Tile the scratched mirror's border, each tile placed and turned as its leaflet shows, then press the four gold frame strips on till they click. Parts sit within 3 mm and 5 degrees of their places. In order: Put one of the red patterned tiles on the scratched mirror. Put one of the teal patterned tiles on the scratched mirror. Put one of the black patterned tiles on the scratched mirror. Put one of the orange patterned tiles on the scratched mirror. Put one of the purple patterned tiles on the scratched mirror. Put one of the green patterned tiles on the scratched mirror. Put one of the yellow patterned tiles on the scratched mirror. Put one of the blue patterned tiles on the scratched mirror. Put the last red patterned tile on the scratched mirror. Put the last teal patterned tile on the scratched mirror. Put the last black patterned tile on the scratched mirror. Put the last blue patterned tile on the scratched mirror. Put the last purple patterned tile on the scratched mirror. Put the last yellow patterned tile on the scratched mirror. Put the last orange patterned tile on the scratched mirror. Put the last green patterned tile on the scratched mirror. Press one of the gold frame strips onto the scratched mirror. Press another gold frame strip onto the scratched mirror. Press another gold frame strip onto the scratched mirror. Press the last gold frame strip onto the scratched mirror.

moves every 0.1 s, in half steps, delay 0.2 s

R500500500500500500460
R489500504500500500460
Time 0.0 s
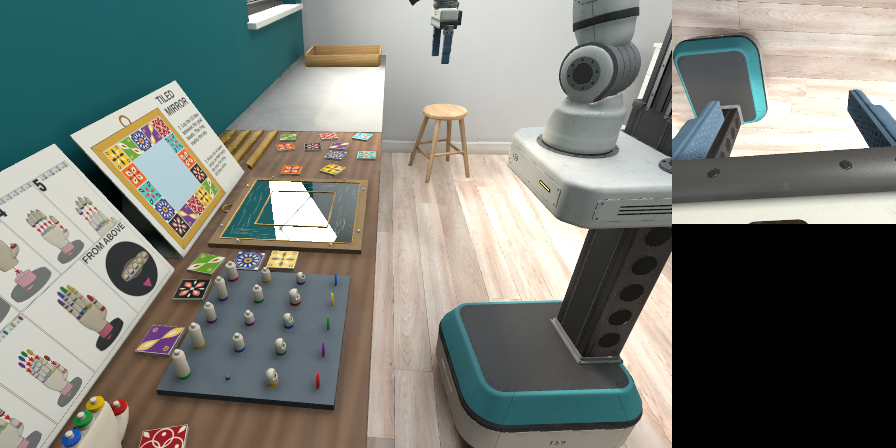C533 R570559561500600500496500600110e616454495

R470500512500498500460
R444500522500498500464
R420500534500498500500
R404500539500496500500
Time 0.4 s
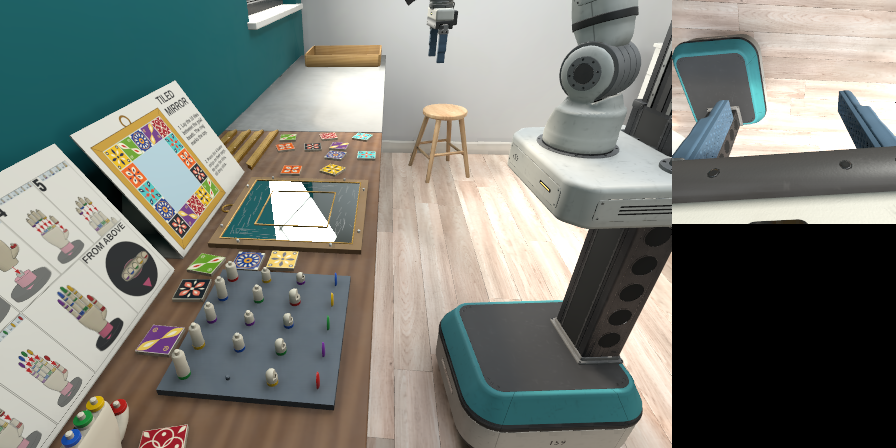C533 R568559562500600500495500600093e615454497

R400502541500496500500
R400500541500496500500
R400500541
R398502542502496501500
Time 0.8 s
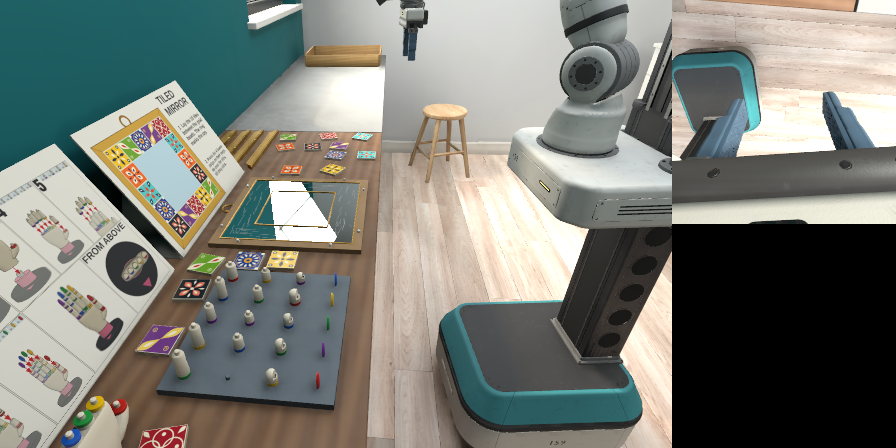C533 R547559571500600500493500600066e603460506

R398504542502496501500
R400508541500496503500
R400516541499496502500
R404530539500496500500
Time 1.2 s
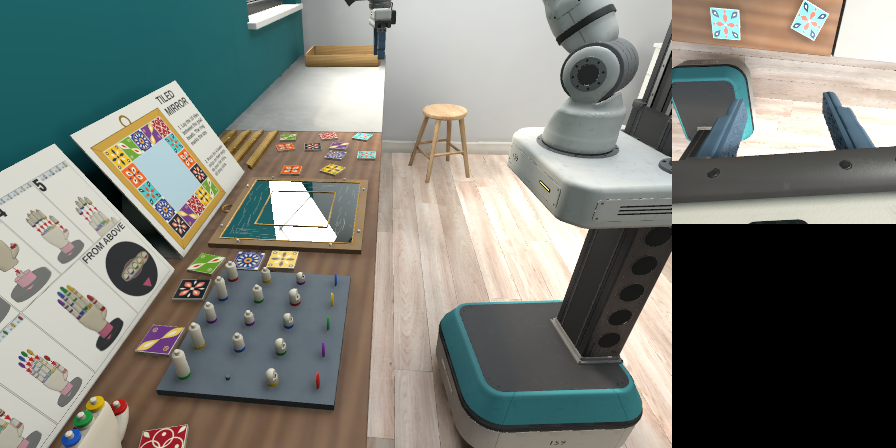C533 R525559580500600500490500599066e590471516

R408546537502496501500
R417560534502496501500
R427572532502496501500
R438584528500496500500
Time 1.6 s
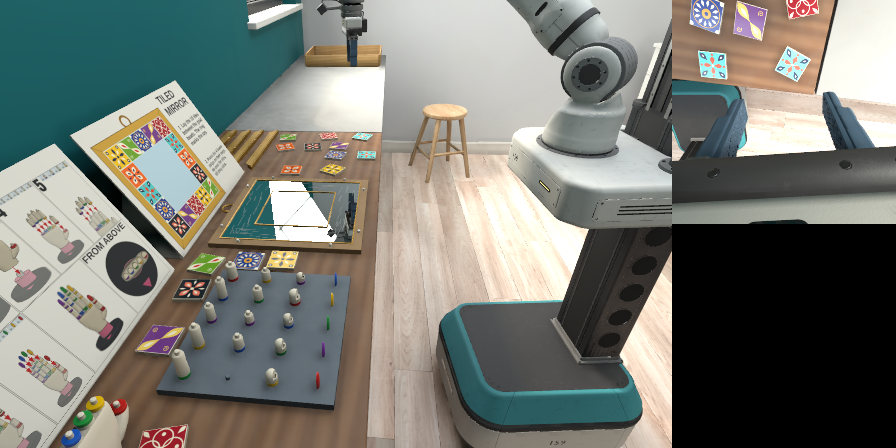C533 R506566587500600500487500599066e575488525

R448592521499496502500
R459600516500496503500
R469604514502496501500
R476606512502496501500
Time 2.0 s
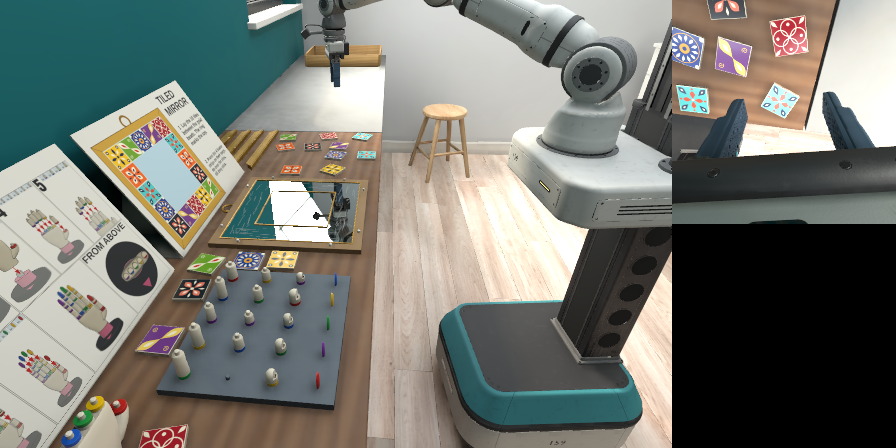C533 R494582592501600499484501599066e564511532

R481606508502496501500
R489600504
R493590502500498500500
R498570503500498500500
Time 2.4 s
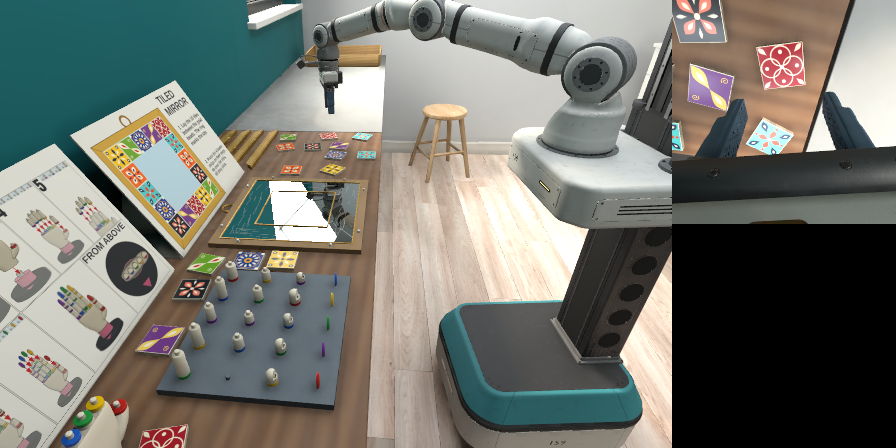C533 R489604594500600500482500598066e559530535

R499548502500498500500
R500522500
hold
hold
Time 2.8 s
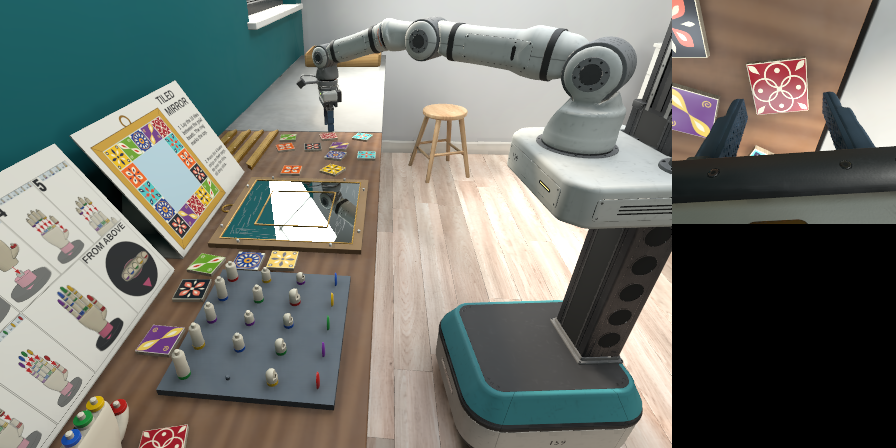C533 R488620595501600500480500598066e557542536

hold
hold
R501512498500498500500
R504524495500496500500
R502530494
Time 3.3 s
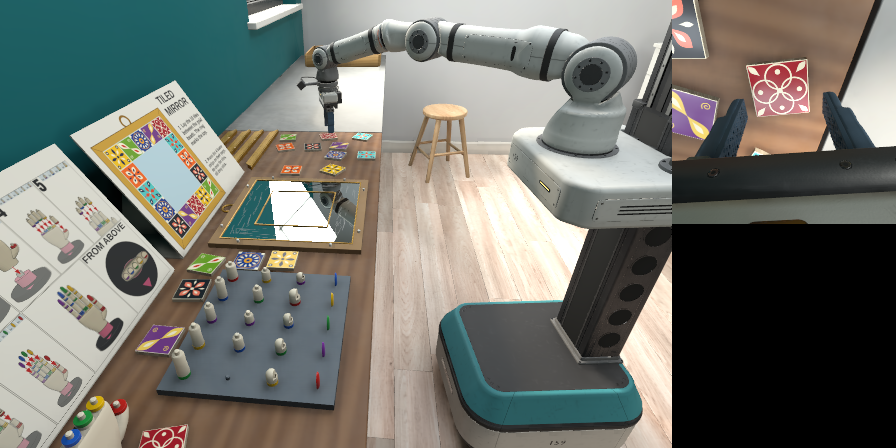C533 R488620595500600500480500598066e557542536

R500522497
R500516500
R502510501499500502482
hold
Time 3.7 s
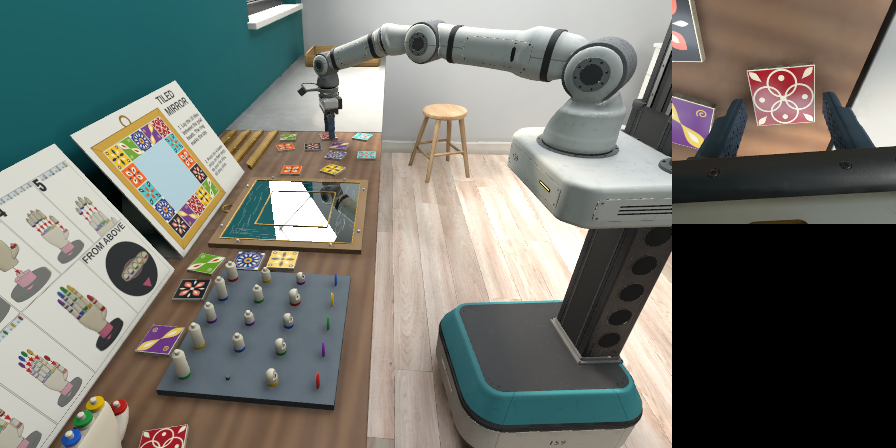C533 R488625594500600500478500598066e557544536

R500502500
hold
hold
hold
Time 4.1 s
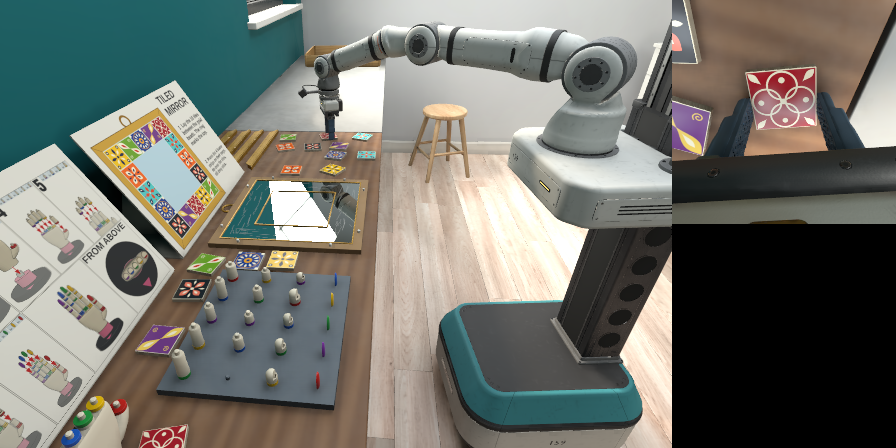C533 R488627594500600500478500598055e557545536

R500502500500500500492
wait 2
R498480499500496500500
R496460492500492500500
R486444463502480501500
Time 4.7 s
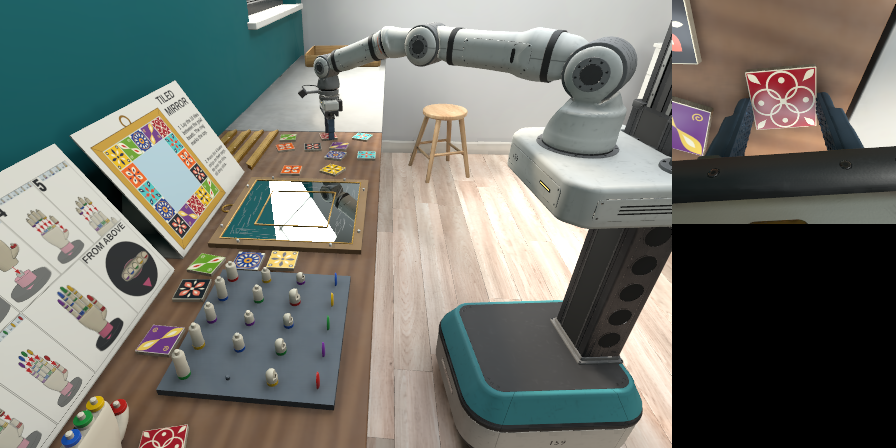C533 R488627594500600499478501598055e557545536

R473446431500470500500
R461464406501464498500
R456486397500462500500
R454498393500462500500
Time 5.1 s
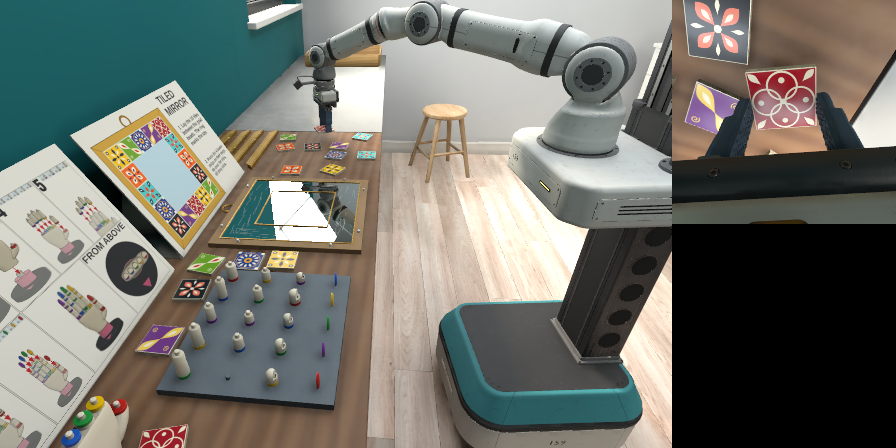C533 R484616584500600500463500593055e556532532

R454498393500462500500
R454498393500462500500
R455498391498462499500
R454498393497462500500
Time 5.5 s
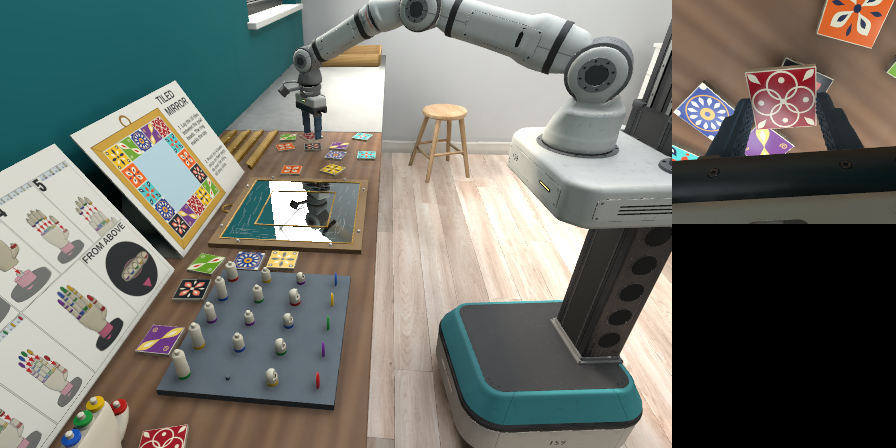C533 R474616562500600501438500579055e550523521

R454500393499462502500
R456500394500462500500
R457498393500462500500
R454498393500464500500
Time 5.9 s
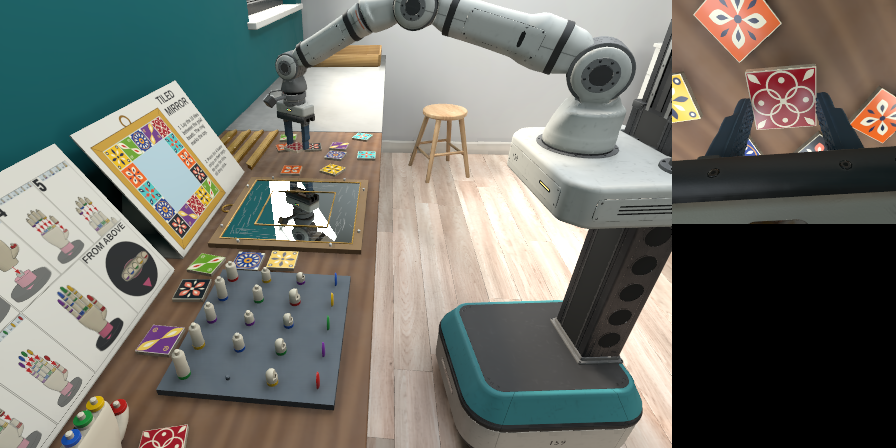C533 R465616540500600500419500559055e545521509

R454500393499464502500
R454500393499462502500
R456500394500462500500
R461508406500466500500
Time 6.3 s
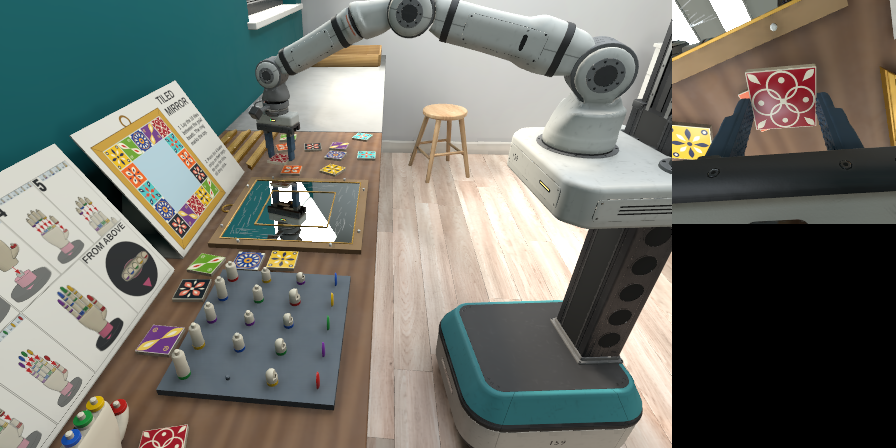C533 R455616517500600500406500535055e540523497

R468518424498472499500
R480522454497480500500
R492520478499488502500
R499512494
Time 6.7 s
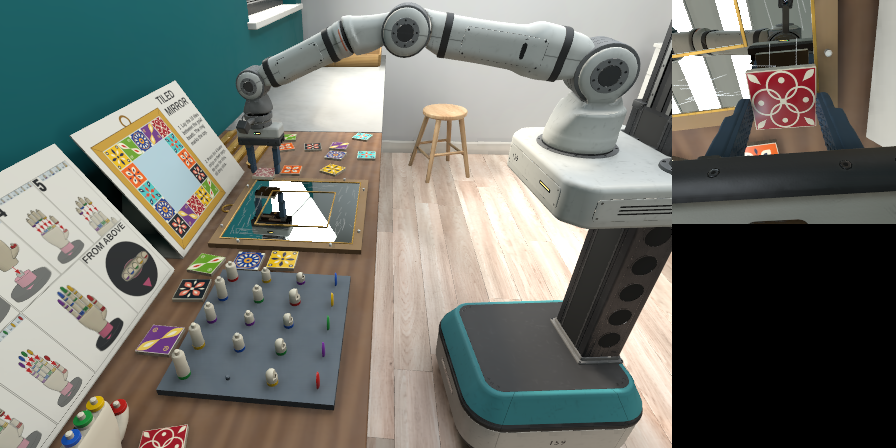C533 R448618499501600500401501512055e536531487

hold
hold
hold
hold
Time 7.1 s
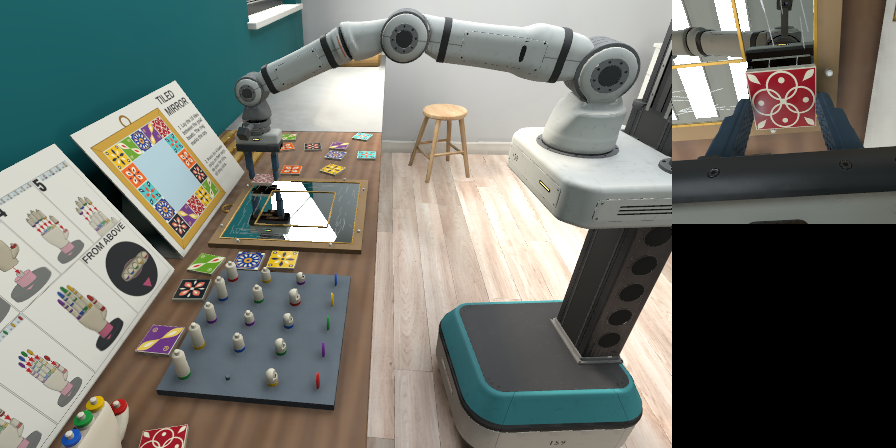C533 R447621497500600500400500509055e535533485

hold
R500500497
R500504497
R500510497
R501514498
R501512498
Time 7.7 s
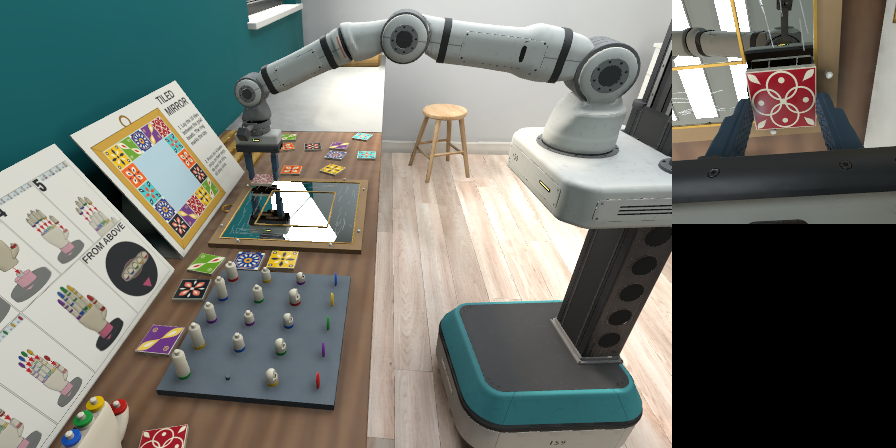C533 R447621497500600500400500509055e535533485

R500508500
hold
hold
hold
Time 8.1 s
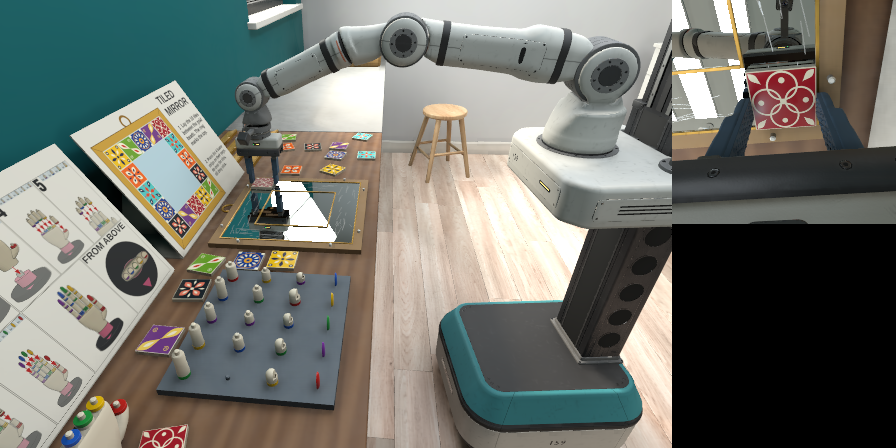C533 R447623497500600500400500509055e535535485

R500500500500500500511
hold
hold
hold
hold
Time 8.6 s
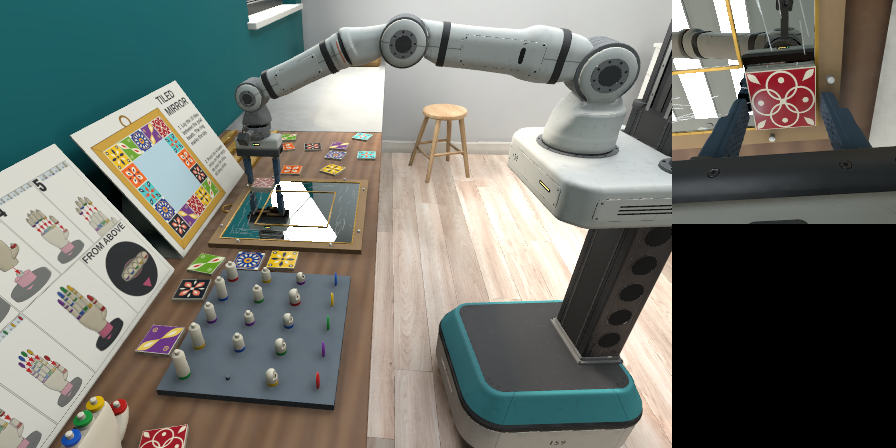C533 R447624497500600500400500509066e535536485

hold
R503480502
R508460509
R527456537500504500500
R549468567500508500500
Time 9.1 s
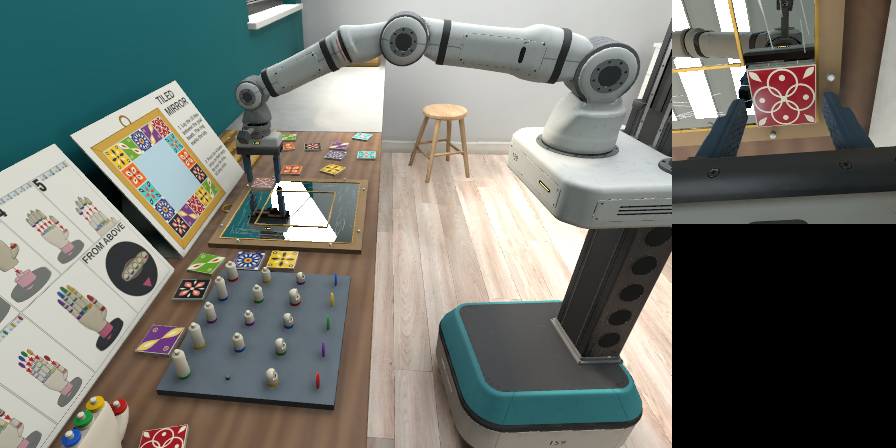C533 R447621497500600500400500509066e535534485

R563482585500510500500
R568492589500510500500
R568500591500510500500
R567500593500510500500
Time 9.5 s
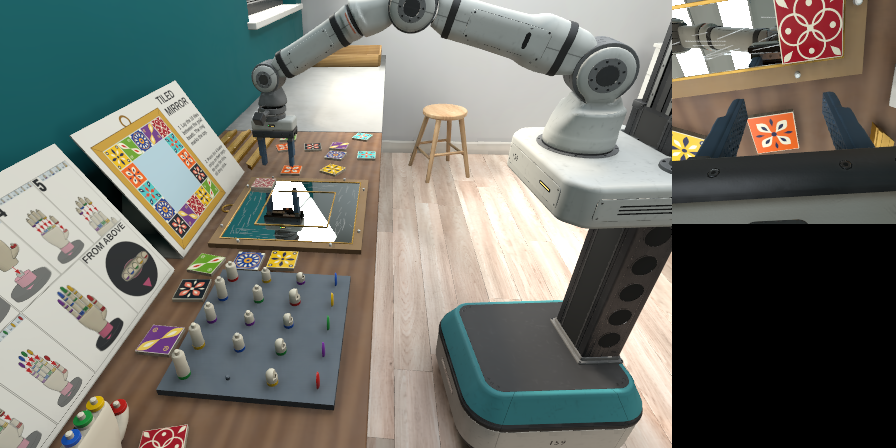C533 R456616509499600500401499514066e539520491

R568498591501510498500
R567498590501510498500
R567500590501510498500
R568498591500510500500
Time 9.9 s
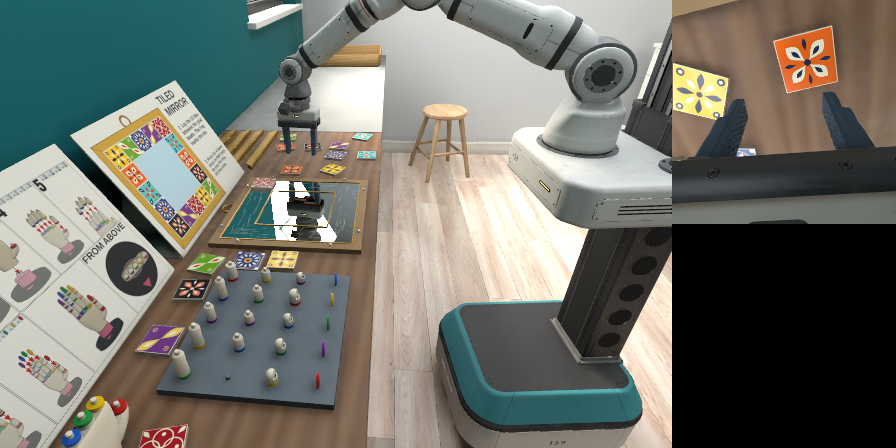C533 R472616530500600500402500522066e546510502

R568498591500510500500
R567498590500510500500
R567500590501510498500
R568500591501510498500
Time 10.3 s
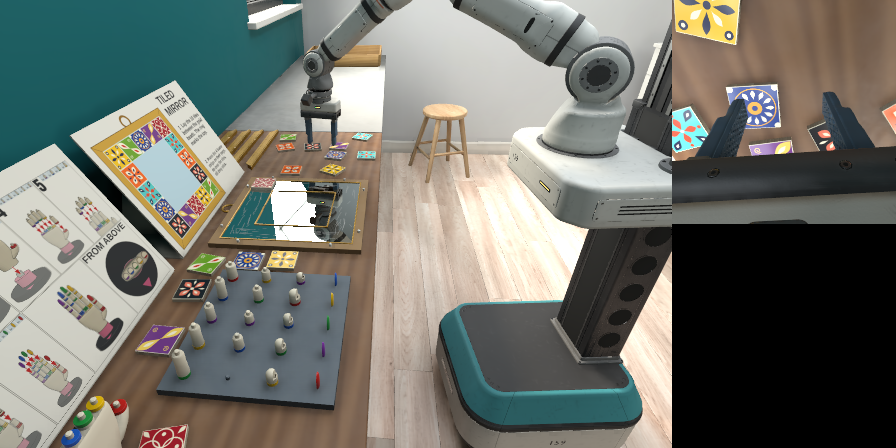C533 R486615549499600500404499529066e553505512

R568498591500510500500
R567500590500510500500
R567500590500510500500
R565502589501510498500
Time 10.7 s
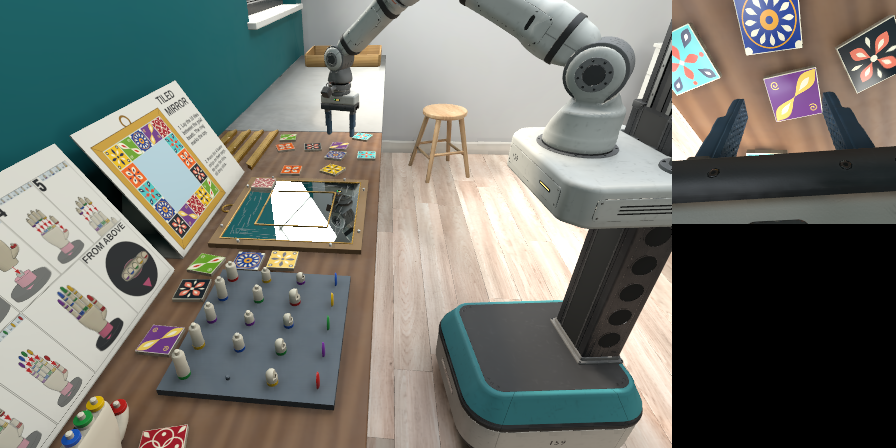C533 R500616569499600500407500536066e560503523

R560504582501508498500
R551510571500506500500
R534516544500506500500
R518520522
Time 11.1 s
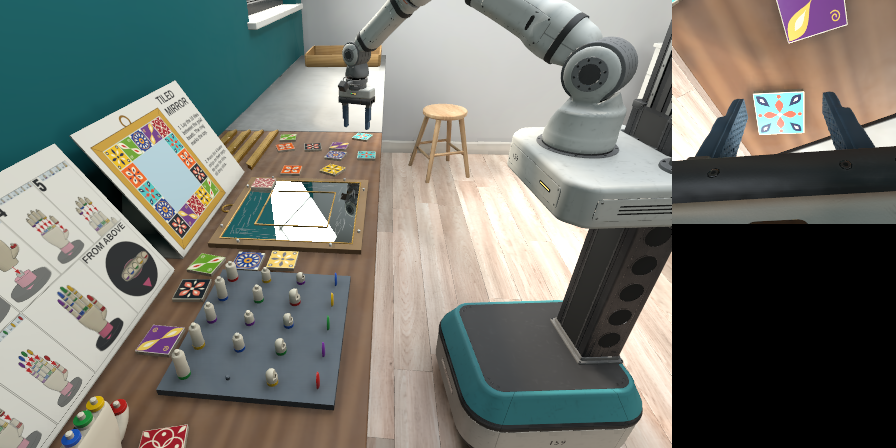C533 R513616586500600500409500542066e568505532

R505512507
hold
hold
hold
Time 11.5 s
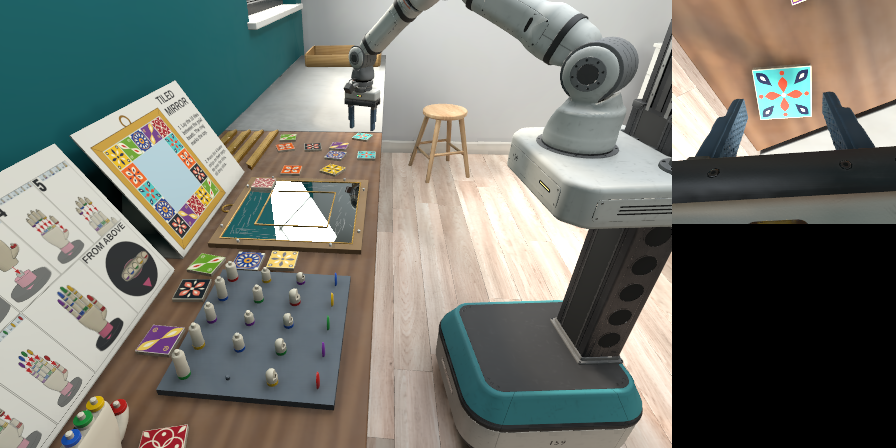C533 R516619591500600500410500543066e570508537

R500516500500502500500
R502532501
R502536501
R502526501
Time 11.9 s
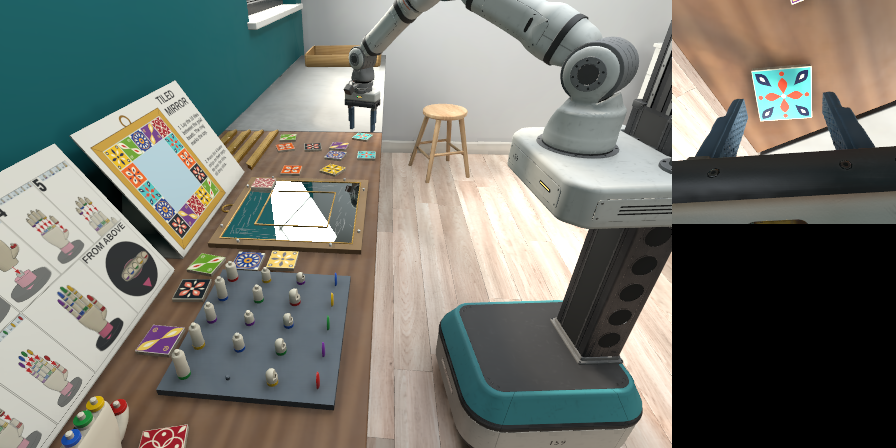C533 R516621591500600500410500544066e570508537

R500516500
R500510500500500500482
hold
R500500500
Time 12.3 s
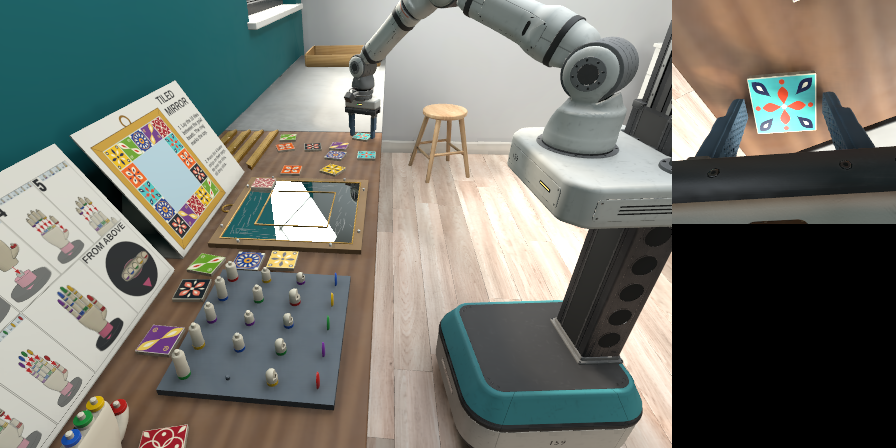C533 R516626591500600500410500544066e569512538

R500500500
hold
hold
R500500500500500500492
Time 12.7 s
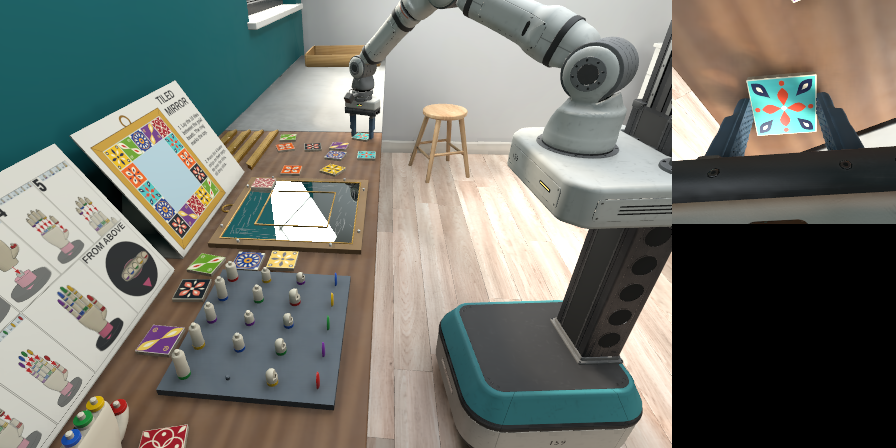C533 R516627591500600500410500544055e568513538

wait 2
R500480500500502500500
R497460495500506500500
R482446468500516500500
R467448439500526500500
R453464417500532500500
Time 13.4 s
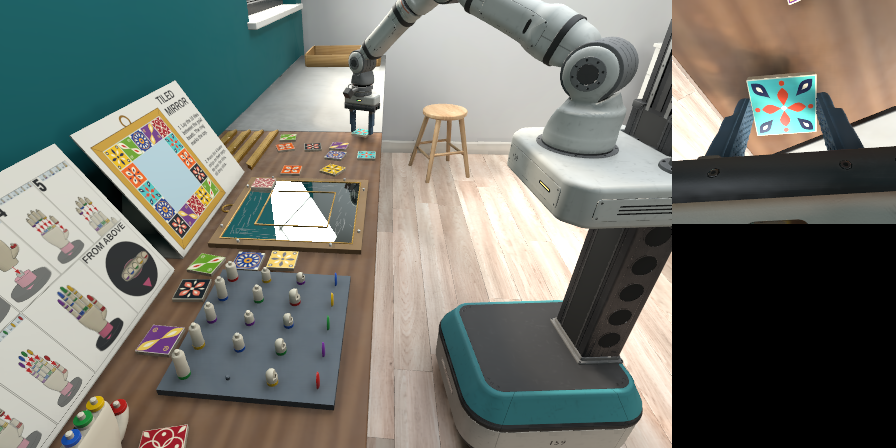C533 R516622590500600500412500547055e569510537

R447484408500534500500
R446498404500532500500
R446500404500532500500
R446498404500532500500
